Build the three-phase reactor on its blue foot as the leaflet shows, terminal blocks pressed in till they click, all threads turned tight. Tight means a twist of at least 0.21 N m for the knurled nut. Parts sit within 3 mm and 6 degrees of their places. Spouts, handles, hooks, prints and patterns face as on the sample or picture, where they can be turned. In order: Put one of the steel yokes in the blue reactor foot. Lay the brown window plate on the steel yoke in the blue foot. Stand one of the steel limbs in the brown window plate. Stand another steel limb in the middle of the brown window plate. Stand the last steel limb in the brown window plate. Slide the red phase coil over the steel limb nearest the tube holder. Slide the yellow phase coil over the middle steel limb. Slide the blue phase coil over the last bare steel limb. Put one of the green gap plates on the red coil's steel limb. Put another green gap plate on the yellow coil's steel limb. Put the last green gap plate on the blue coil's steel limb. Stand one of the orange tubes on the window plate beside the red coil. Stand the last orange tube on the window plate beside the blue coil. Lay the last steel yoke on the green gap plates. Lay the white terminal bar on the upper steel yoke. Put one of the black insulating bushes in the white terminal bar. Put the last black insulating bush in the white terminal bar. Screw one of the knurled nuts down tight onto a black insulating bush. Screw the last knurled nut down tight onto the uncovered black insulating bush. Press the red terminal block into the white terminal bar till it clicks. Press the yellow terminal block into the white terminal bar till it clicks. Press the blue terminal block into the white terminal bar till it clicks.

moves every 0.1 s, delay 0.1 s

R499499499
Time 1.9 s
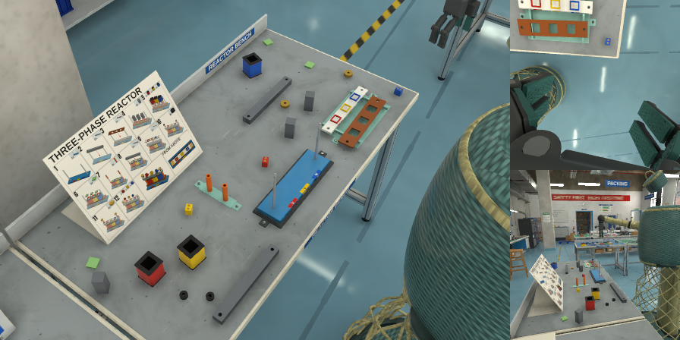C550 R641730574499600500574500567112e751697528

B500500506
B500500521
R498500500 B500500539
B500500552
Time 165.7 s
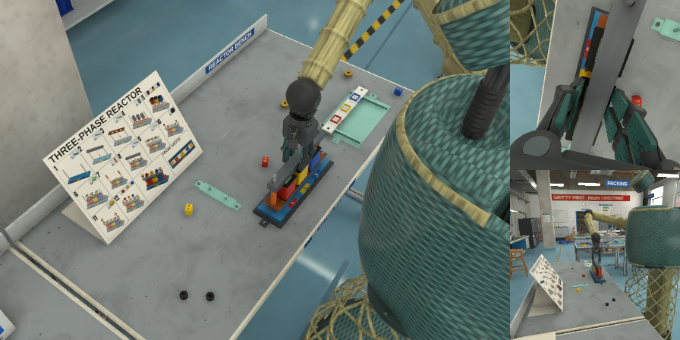C550 R528776493500600500418500558042e593663578

R500484499
R503472504500500500514
R507464511e532479502
R513466522e546486506
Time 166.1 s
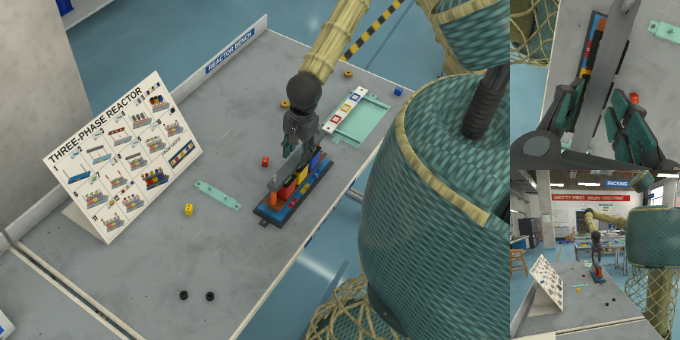C550 R529767494499600500418499558055e600656578

R519475534e558494509
R524486542e564503509
R526494544e565509508
R526499544e562514505
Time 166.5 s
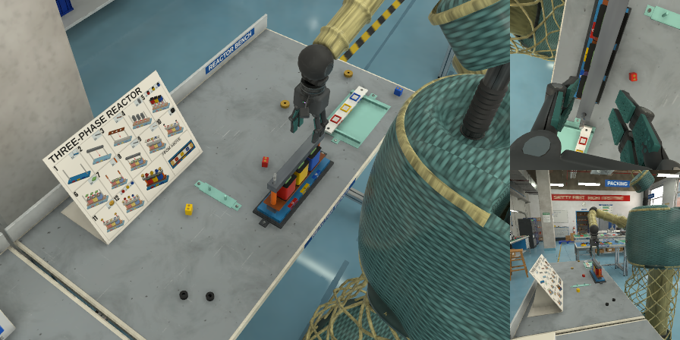C550 R537758510499600500418499558056e628656582

R526503545e559517502
R526506545e557519500
R525507545e555520498
R525509544e553521496
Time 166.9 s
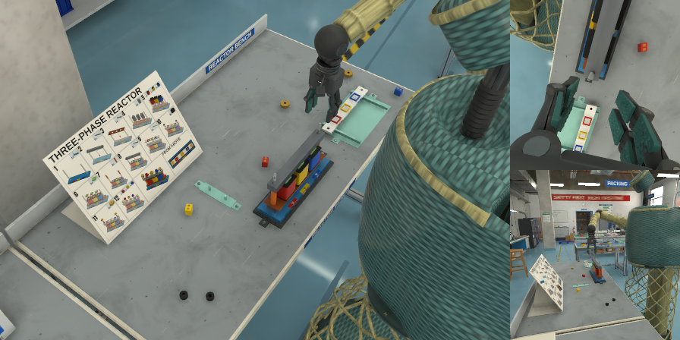C550 R549759529499600499418500558056e654665582

R525510544e551522494
R525511544e546523492
R525513544e543524491
R525517543
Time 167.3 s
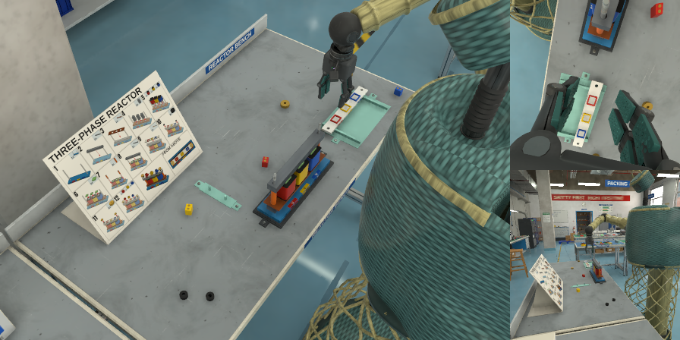C550 R560763548499600499418500558056e675675578

R524522542
R522527538
R520533535
R516539529
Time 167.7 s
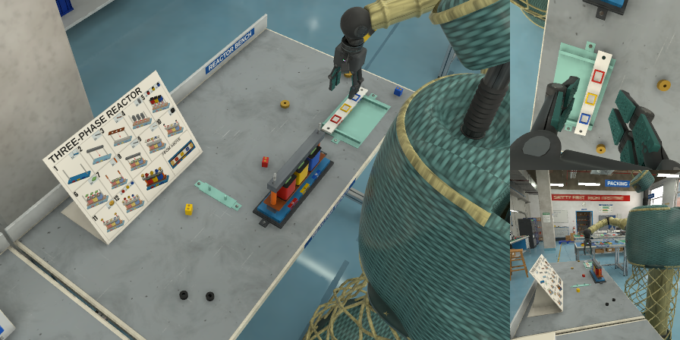C550 R570773566499600499418500558056e687683575

R512543521
R507541512e496510503
R503532505
R501519501
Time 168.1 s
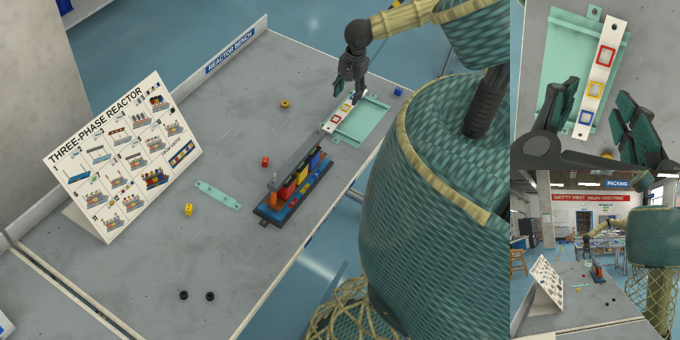C550 R574791574500600500418500558056e686688576

R500507499
hold
hold
hold
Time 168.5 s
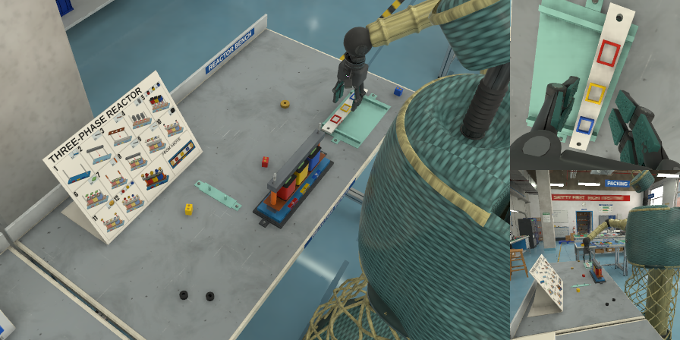C550 R575794574500600500418500558056e685688576

R499509500
R499518500
R499519500
R499514500
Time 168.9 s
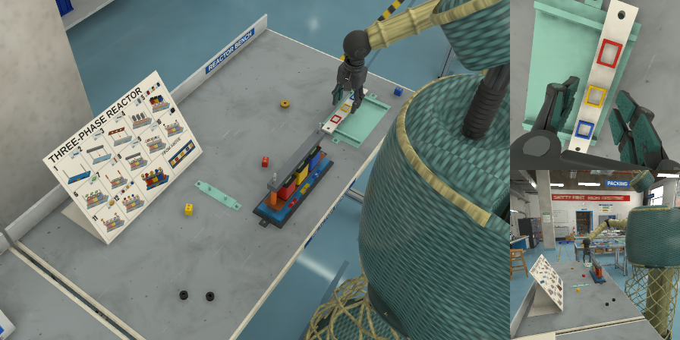C550 R574799574500600500418500558056e682688577

R500509499
R500504499
hold
hold
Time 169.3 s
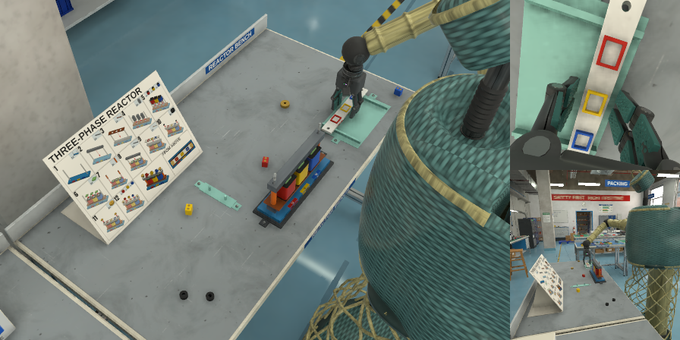C550 R574803574500600500418500558056e681688578

R500499499500500500465
hold
hold
hold
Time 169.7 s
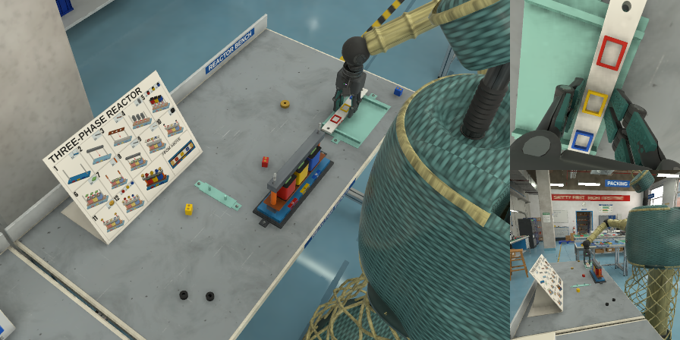C550 R574802574500600500418500558036e681688578

hold
hold
R500488500
R499475499
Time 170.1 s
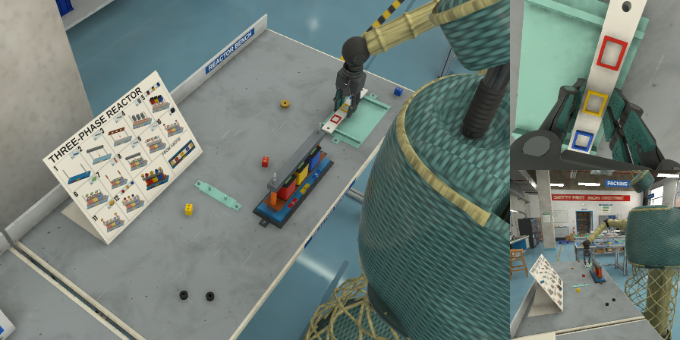C550 R574801574500600500418500558036e682688577

R498461497e515497493
R496452495e514496493
R494448491e511493494
R491449486e503490497
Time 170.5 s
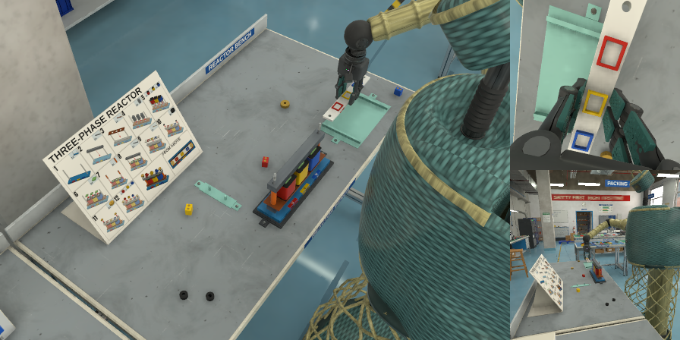C550 R573782572499600500418499558036e688686574

R488452479e496487500
R484456474e490482503
R481462468e481481506
R477468462
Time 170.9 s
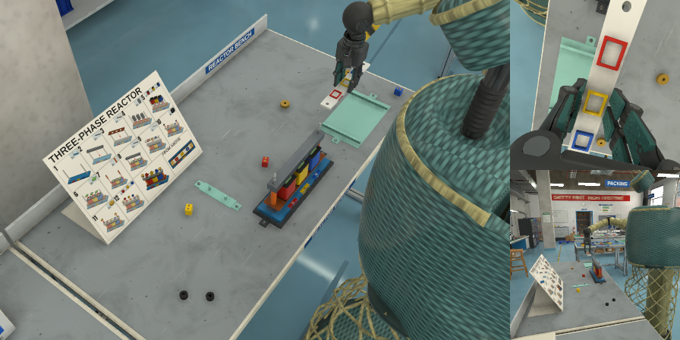C550 R567763561499600501418499558036e684679575

R475477458
R474484455
R474490454
R473494453e451478509
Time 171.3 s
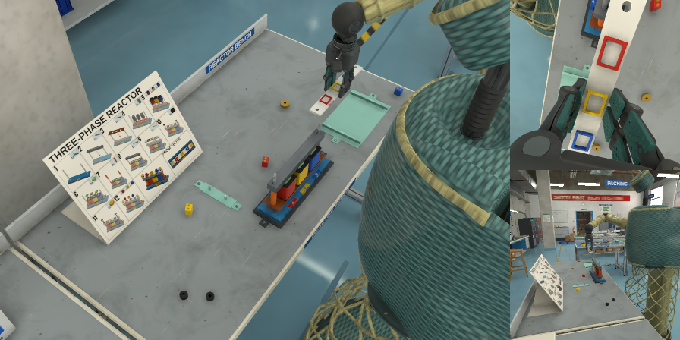C550 R556755542500600501418500558036e667667579

R473497453
R472499453
R472500452e440480503
R472500452e438484500
